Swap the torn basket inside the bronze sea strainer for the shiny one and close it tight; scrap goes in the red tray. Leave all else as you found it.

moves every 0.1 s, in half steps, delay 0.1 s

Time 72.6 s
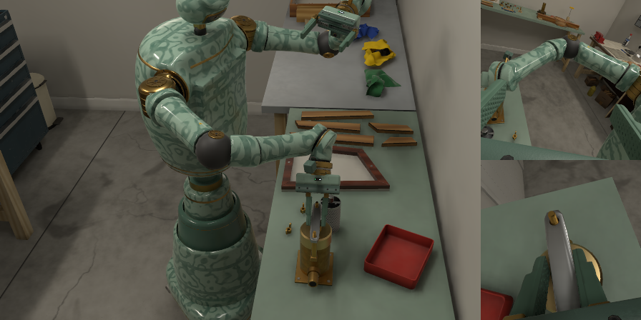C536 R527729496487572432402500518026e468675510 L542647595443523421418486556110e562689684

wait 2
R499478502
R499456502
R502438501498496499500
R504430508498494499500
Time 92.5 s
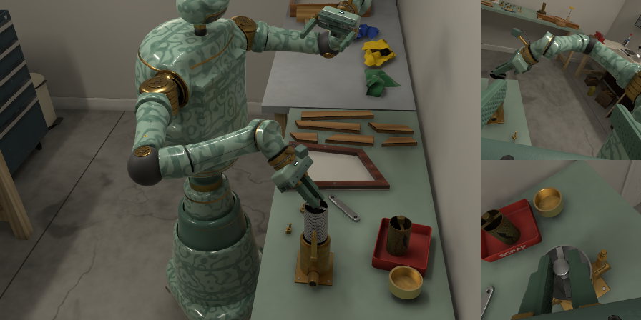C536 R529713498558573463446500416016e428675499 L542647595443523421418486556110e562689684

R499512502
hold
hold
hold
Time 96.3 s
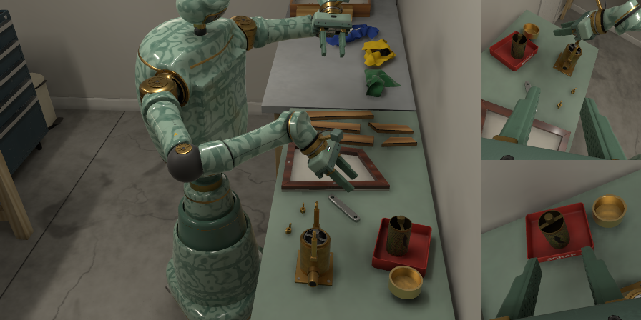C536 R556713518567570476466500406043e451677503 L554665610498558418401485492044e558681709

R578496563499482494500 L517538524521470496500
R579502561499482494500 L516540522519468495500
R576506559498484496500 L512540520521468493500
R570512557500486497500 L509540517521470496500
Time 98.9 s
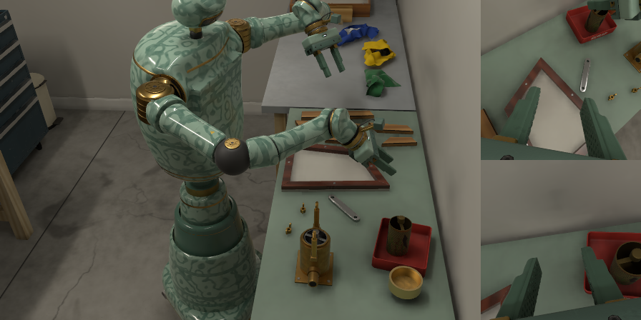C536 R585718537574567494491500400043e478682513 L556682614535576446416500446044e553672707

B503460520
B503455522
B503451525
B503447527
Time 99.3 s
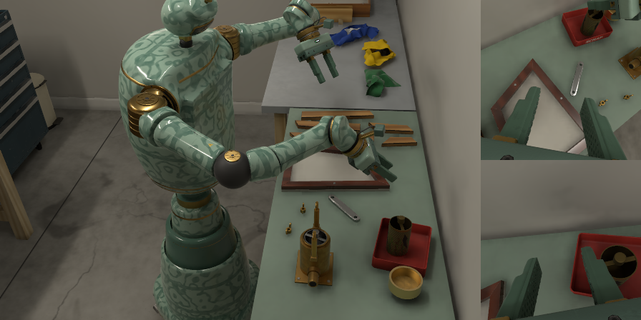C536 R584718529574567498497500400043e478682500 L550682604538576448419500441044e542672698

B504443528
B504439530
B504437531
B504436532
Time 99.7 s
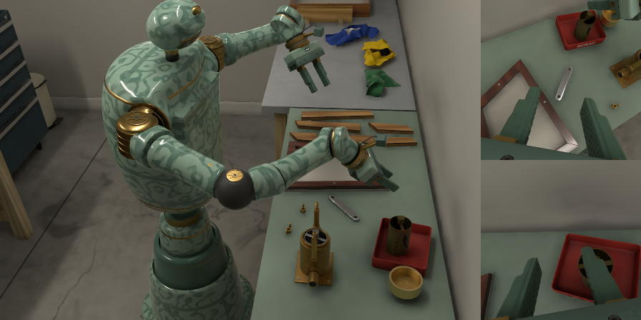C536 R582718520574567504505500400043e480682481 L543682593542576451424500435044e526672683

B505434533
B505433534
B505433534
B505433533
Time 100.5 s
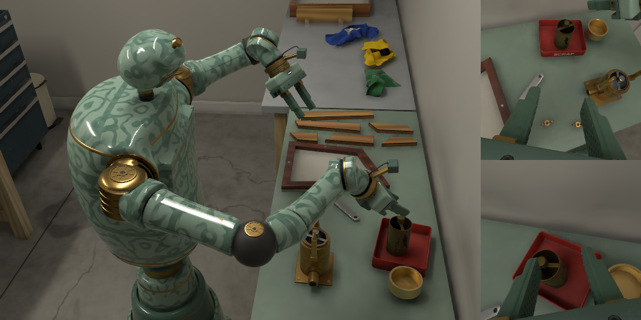C536 R582718495572567519526500403043e489682438 L529682558551576461439500420044e495672646

B504443528
B504447527
B503452524
B502456522
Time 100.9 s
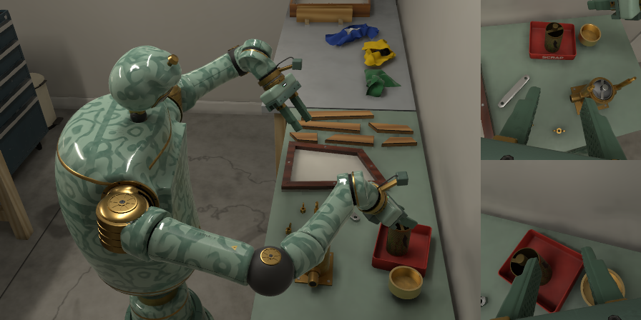C536 R584718485570567525534500406043e496682420 L525682543555576465446500416044e484672627

B502460520
B502465517
B502472514
B501477511
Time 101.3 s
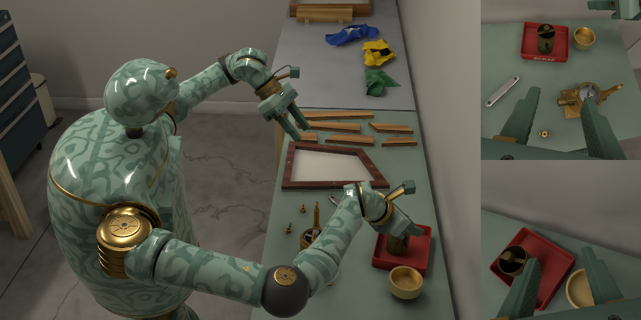C536 R585718478568567529539500408043e501682408 L523682533556576469451500413044e477672614

B501483508
B500489506
hold
hold
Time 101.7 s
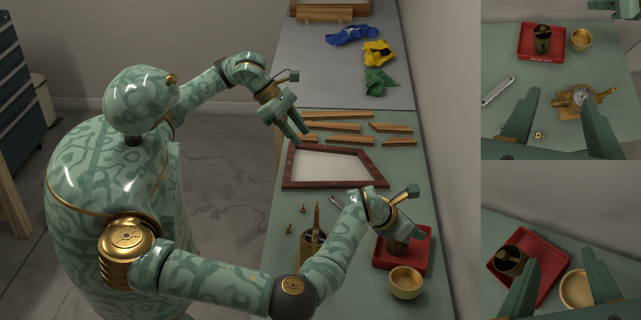C536 R586718476567567531541500409043e504682403 L523682529557576470453500412044e474672608

hold
hold
hold
R500526497500500500540
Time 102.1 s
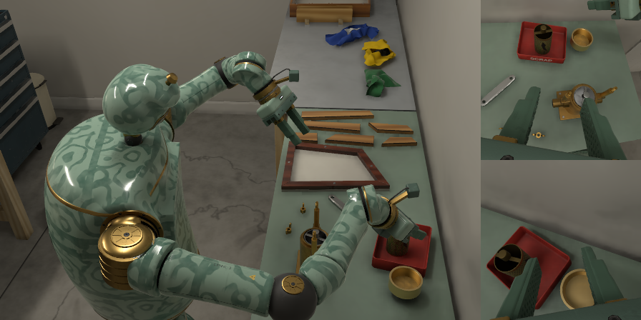C536 R586718476567567531541500409043e504682403 L523682529557576470453500412044e474672608

R500558497500500500540
R501582496500498500540
R501594493501498498516
R501598493
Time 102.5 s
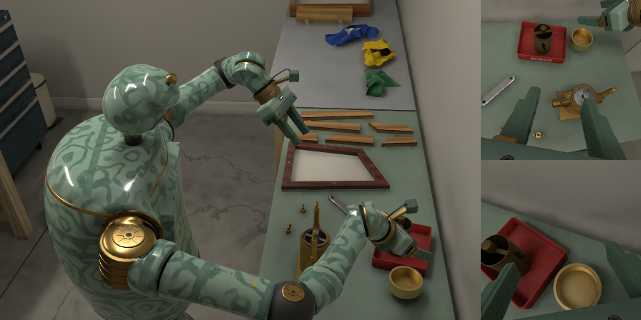C536 R586731475567567531542500409098e503688403 L523682529557576470453500412044e474672608

R501594493
R501576496
R500554497
R498528499
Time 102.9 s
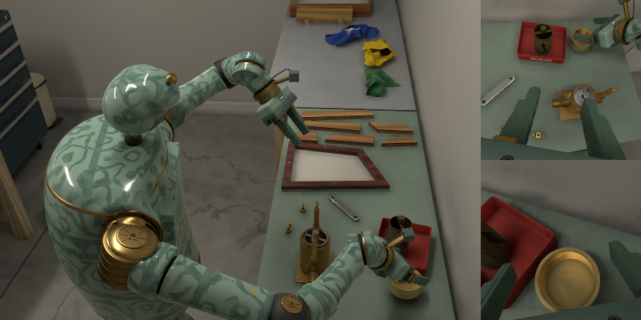C536 R586750474567567531542500409098e501698405 L523682529557576470453500412044e474672608

hold
hold
R498498499
R498502499
R499518502
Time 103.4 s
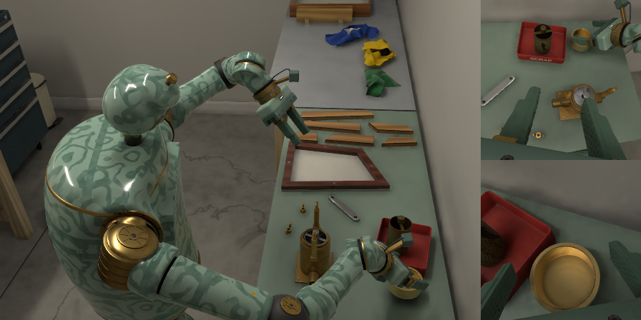C536 R586752474567567531542500409098e501700405 L523682529557576470453500412044e474672608

R499536504
R499544504
R500544503
R500538500
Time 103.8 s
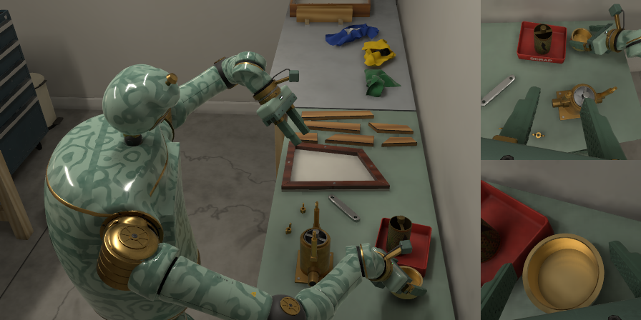C536 R586759475567567532542500409098e500703408 L523682529557576470453500412044e474672608

R500528500
R498514499
hold
hold
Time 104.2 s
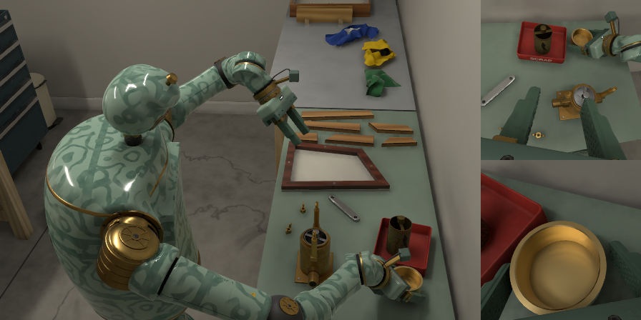C536 R586765475567567531542500409098e499706410 L523682529557576470453500412044e474672608

R500498500
hold
R500498500500500500460
R500498500500500500460
R498498499500500500460
R498500499500500500490
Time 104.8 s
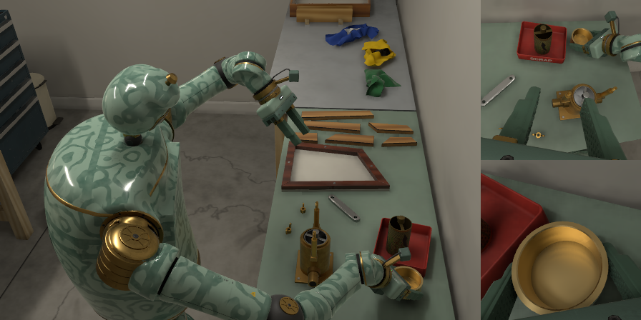C536 R586765475567567531542500409082e499706410 L523682529557576470453500412044e474672608

R498500499500500500490
R498500499500500500490
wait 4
R498476499
R498452499
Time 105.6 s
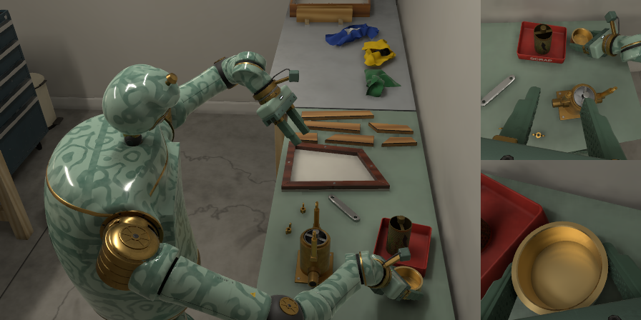C536 R586765475567567531542500409082e499706410 L523682529557576470453500412044e474672608

R502430501508504499500
R499424502514508498500
R499432502521512499500
R499446504531516499500
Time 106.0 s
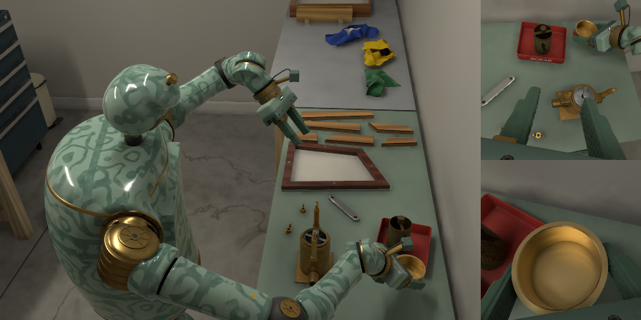C536 R586752474569565533538506408082e500702406 L523682529557576470453500412044e474672608

R498454503534516499500
R495454504536516500500
R493454502534516501500
R492456504534514501500
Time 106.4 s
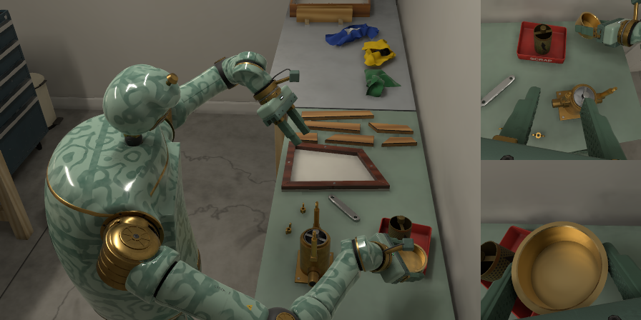C536 R586743475573556539527530408082e498704401 L523682529557576470453500412044e474672608

R492456504536514503500
R489458504536514503500
R488458506536512503500
R486458505538510504500
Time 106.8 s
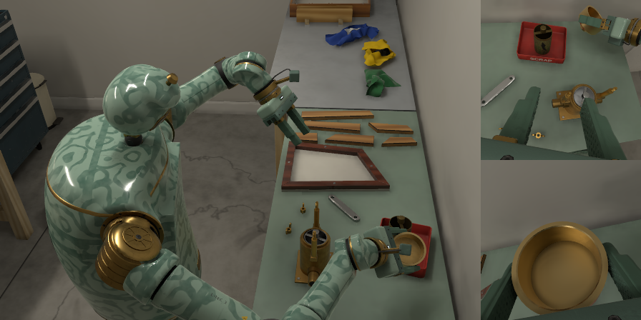C536 R584735476576546545517553417082e495708398 L523682529557576470453500412044e474672608

R486458505536510505500
R484458505536508505500
R482458506536508505500
R481458508538508507500
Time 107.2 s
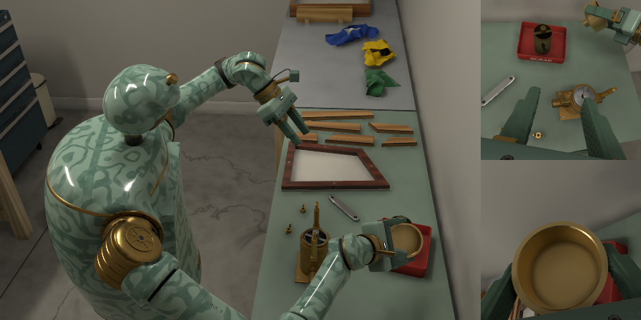C536 R581727478578536551509574434082e491712396 L523682529557576470453500412044e474672608

R479458507538506507500
R479460507537504508500
R477460507537504508500
R475460509537504508500
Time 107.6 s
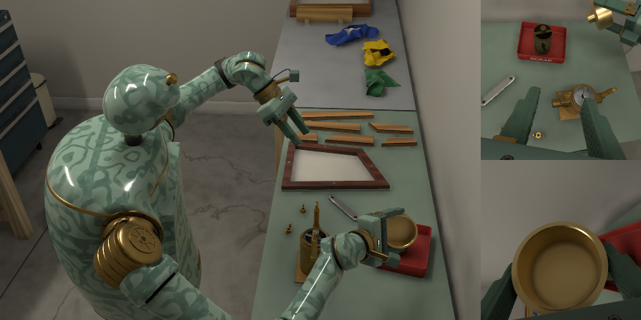C536 R577719479578527556501590456082e487717395 L523682529557576470453500412044e474672608

R475460509537502508500
R474460508537500508500
R471462508537500508500
R471462508537500511500
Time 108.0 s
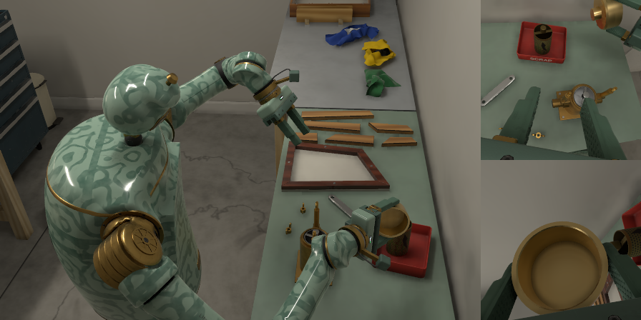C536 R572711481578516561494598482082e483722396 L523682529557576470453500412044e474672608

R470460509537498511500
R470462509537498511500 L497496500
R469462511537496511500 L498480496496498502500
R467462510535496510500e477530523 L499462492492494504500
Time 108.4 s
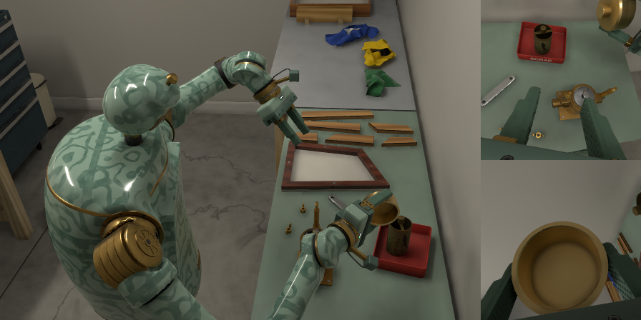C536 R566704484576506564485598509082e479728399 L523682529557576470453500412044e474672608

R465462509534494511500e476530524 L500454487489492504500
R464464510536494513500e476526524 L499452482489492504500
R463464512536494513500e477524523 L500450474489494504500
R463464512536492513500e479524524 L502450471489494504500
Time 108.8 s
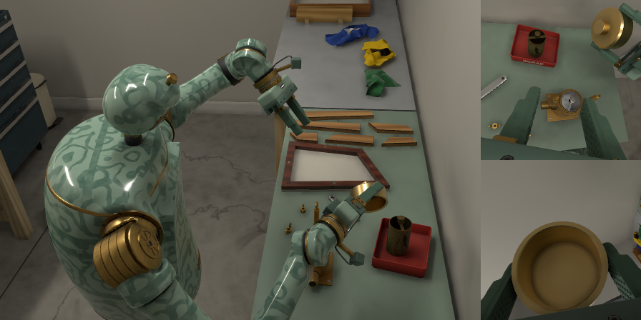C536 R559697486574496567477592530082e474734403 L523673527556576467458492410044e477668605

R463464512536490513500 L502454468486492505500
R461464511535490514500 L503456464486492505500
R457464512533490513500 L504460460489492504500
R457464512533490513500 L502462456489492504500
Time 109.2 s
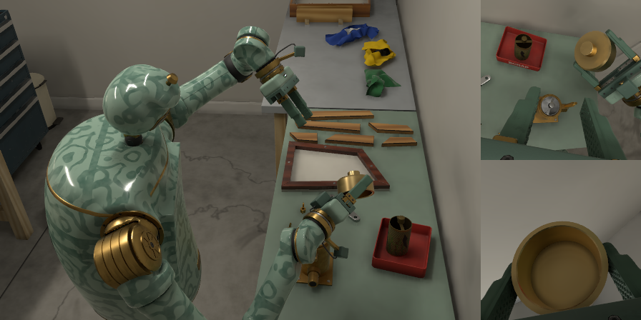C536 R551690488570486570465578551082e470739409 L524663520555575463463482409044e483663598

R457466512533488513500 L503468454486492505500
R457466512533486513500 L503472454486492505500
R456466514533486513500 L502478456489492504500
R455468513532486515500 L500484457490494503500
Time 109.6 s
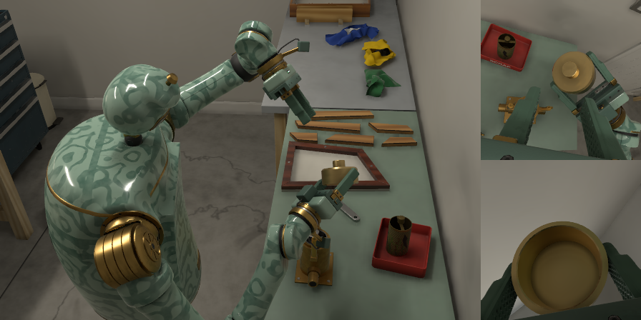C536 R541683492566475571451557566082e464743415 L525656509554573459470471409044e489659590

R453466514532484515500 L500494464492496501500
R453466514532484515500 L500502474493496502500
R453468514532484515500 L500504487
R455470513529484512500
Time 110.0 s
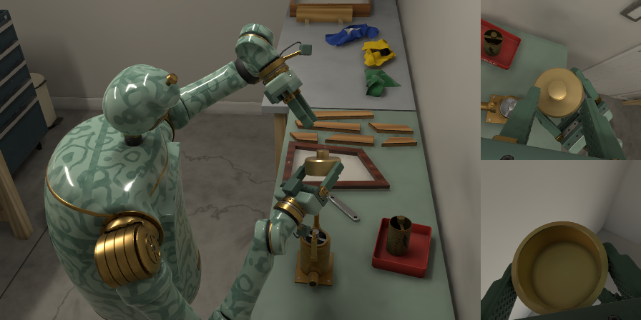C536 R533677494562467571439537570082e459746423 L526655502554572457474466410044e492657584

R463474509523486510500 L497498500498500499500
R474482508515490507500e482504524
R486488505e489502517
hold
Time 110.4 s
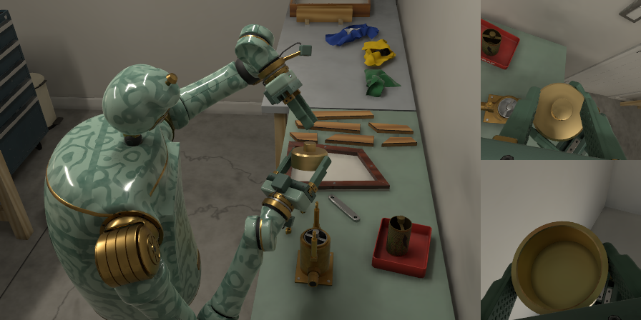C536 R525672497558460571430520568082e453748429 L526655502555572457474465410044e492658584

L498500499
hold
hold
R499496502503500500500
L497498500
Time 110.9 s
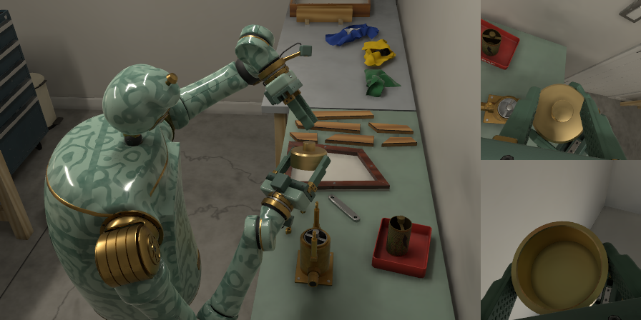C536 R525672497558459571430519568082e453748430 L526655502555572457474465410044e492658584

hold
L497498500
L497498500
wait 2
L497512488
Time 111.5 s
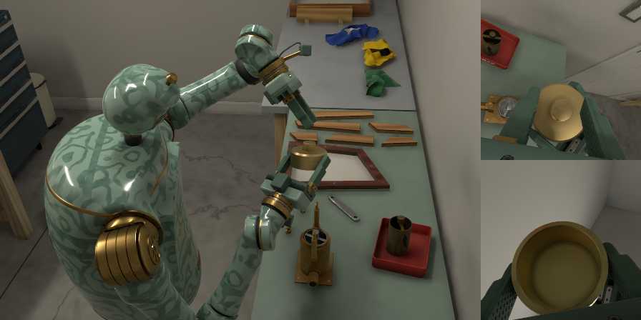C536 R525672497558459571429519568082e453748430 L525655502555572457474465410044e492658584

L498526476
R498498499 L497534472502500501500
L496536476
L497530485
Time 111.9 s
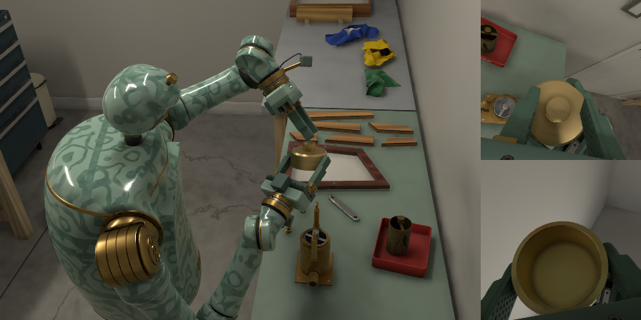C536 R525672497558459571430519568082e453748430 L525660498554572457474466410044e494660582

L496522492
L496512495
hold
hold
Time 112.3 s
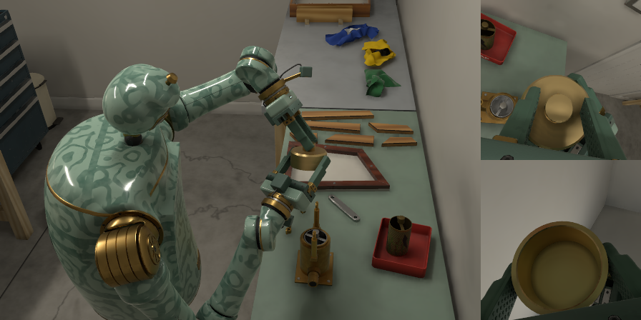C536 R525672497558459571429519568082e453748430 L525665496554572457474466410044e495663581

hold
L499498502501500498460
L499498502501500498460
L497498500500500500467
hold
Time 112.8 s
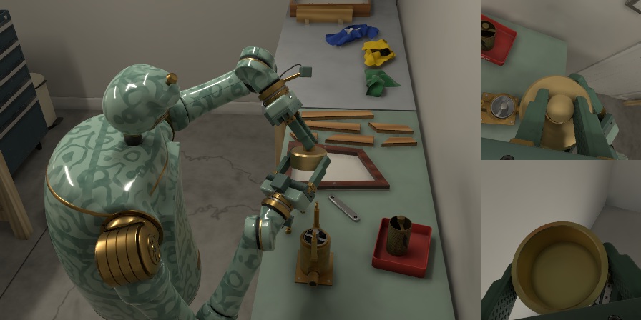C536 R525672497558459570430519569082e453748430 L525665496555572458474467409027e495662581

hold
hold
R500498500500500500524
hold
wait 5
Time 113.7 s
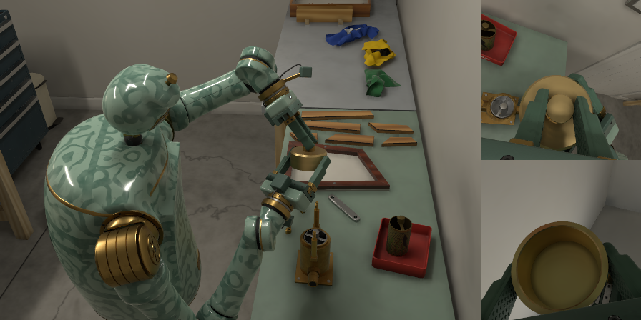C536 R525672497558459571429519568090e453748429 L525665496554572458474466409027e495663581

R497500500
hold
hold
hold
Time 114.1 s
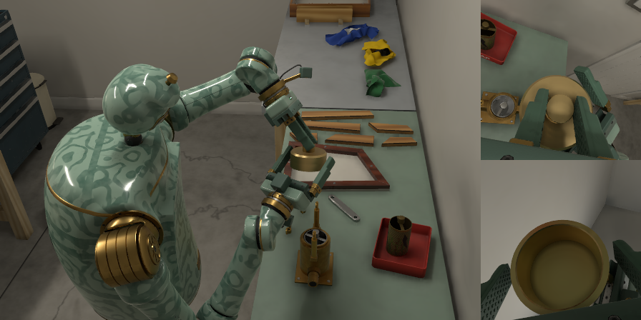C536 R525672497558459571429519568106e453748430 L525665496554573458474466409027e495663581

hold
hold
R499500502
R498500503
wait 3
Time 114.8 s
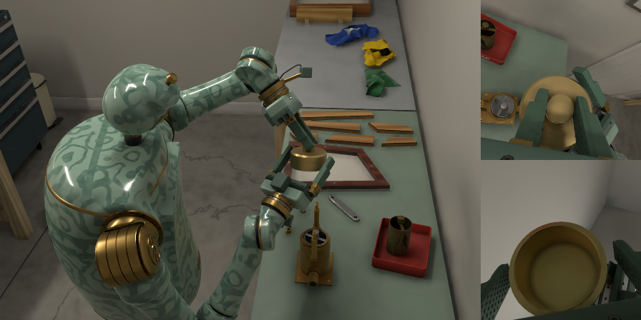C536 R525672497558459571429519568106e453748430 L525665496554573458474466409027e495663581

R485512483
R473524466
R470526461
R476522459498502499500 L499496502500502500500
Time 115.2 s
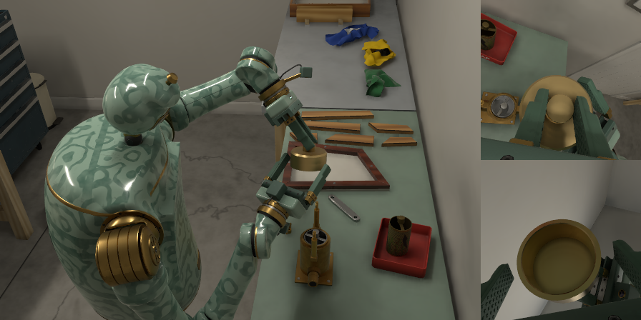C536 R521676493558459571429519568106e449749425 L525665496554572458474466409027e495663581

R491520443498506499500 L504500518502506497500
R505516422500508500500 L508508532506512495500
R517514407500508500500 L511528529509516495500
R527510400501510498500 L514552518512520494500
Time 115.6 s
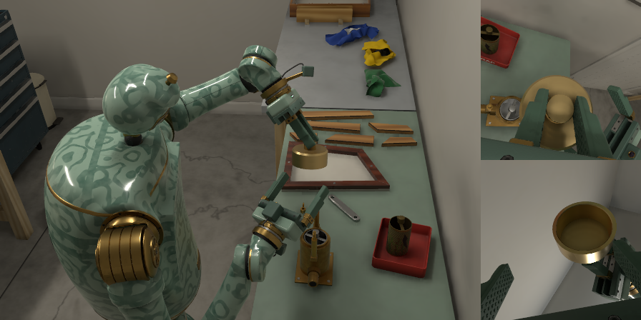C536 R520680479561459568432519571106e443749410 L526667500553573457468470410027e493664584

R537508397501512498500e490464399 L514574505515524491500e494552518
R543506399500512500500 L510586497517528491500e494556511
R545504400500512500500 L506590492517530491500
R546504399502512501500 L502590491517530491500
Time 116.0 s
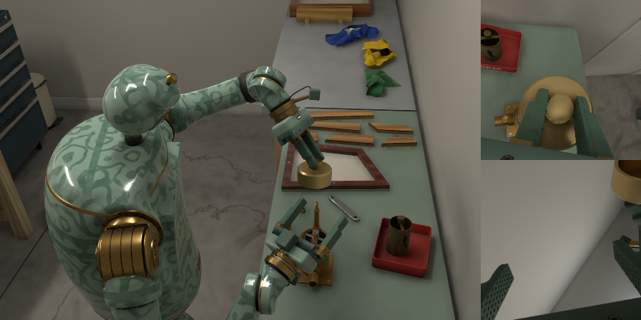C536 R527682460565459564437519576106e441740387 L529682501550575456452481414027e492674588

R547504400502512501500 L498590493517528491500
R551502403501512498500 L498588496517526491500
R551502405501512498500 L498578499512520494500
R549500411500510500500 L497568500508514496500
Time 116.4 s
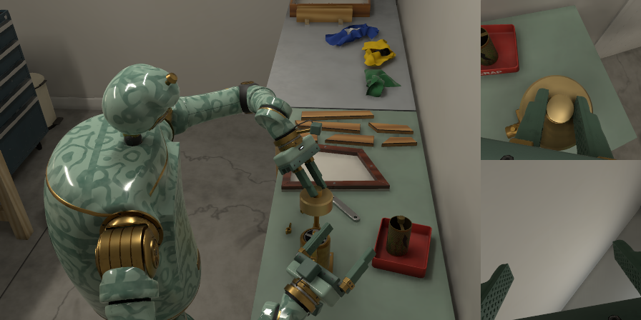C536 R539682435571459558445519581106e442721365 L530704499546577456433498426027e490684590

R537500430500508500500 L496560502
R524500453500506500500 L496554502
R513500477 L497544500
R503498492 L497532500
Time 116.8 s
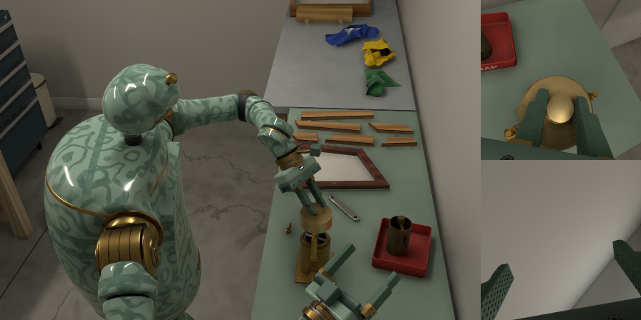C536 R546682422573459554449519584106e443708356 L530718499545578456430500429027e487692591

L497514500
hold
hold
hold
hold
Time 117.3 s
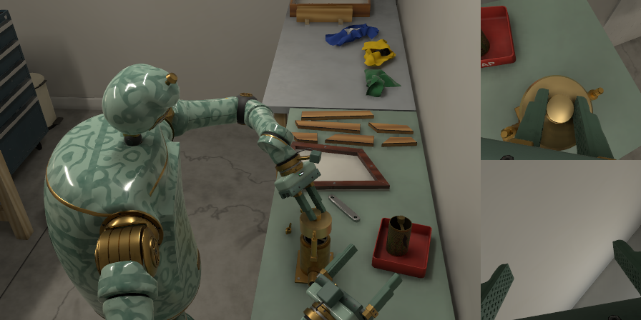C536 R546682422574459554449519584106e443707356 L530721499545578456430500429027e486694591

hold
hold
L499494502
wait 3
L496514502
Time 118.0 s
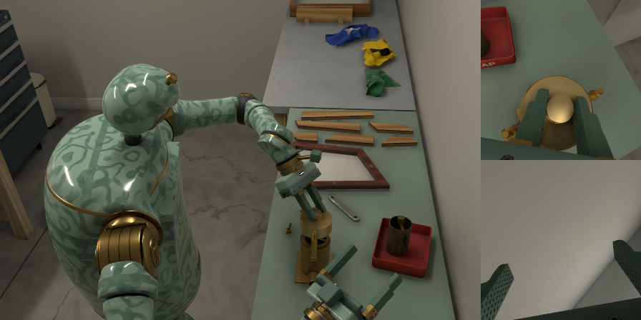C536 R546682422574459554449519584106e443707356 L530721499545578456430500429027e486694591

L496532502
L498536503
L498528503
L497524500
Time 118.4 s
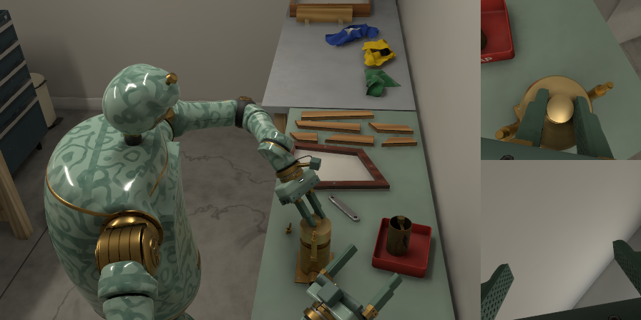C536 R546682422574459554449519584106e443707356 L530728500545578456430500429027e484698591

L497522500
L497510500
hold
L497500500
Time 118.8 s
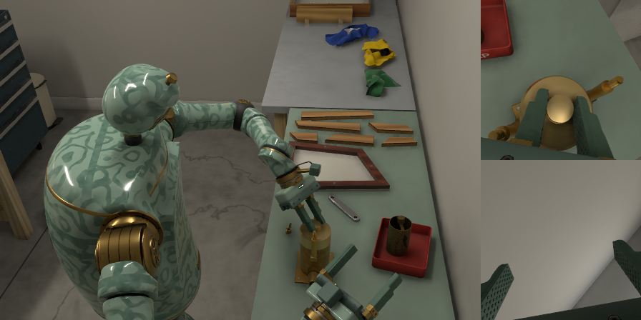C536 R546682422574459554449519584106e443707356 L530732500545578456430500429027e483700591

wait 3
L497500500500502500517
hold
L499498502501500498500
hold
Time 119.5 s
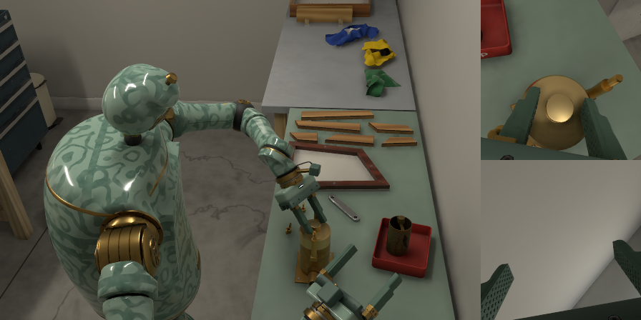C536 R546682422574459554449519584106e443707356 L530732500544578455429499429044e483701592

hold
L500500500
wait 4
L500500500
L500502500
